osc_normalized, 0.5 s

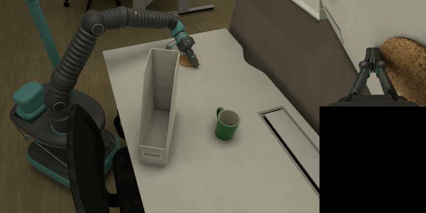R 590 425 717, 73 -39 -56, -49 27 -83, 0. Camera 878 -487 1508, -30 57 -76, 89 46 0

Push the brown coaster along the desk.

[-0.497, 0.272, 0.002, 0.000, 0.000, 0.000, 1.00]
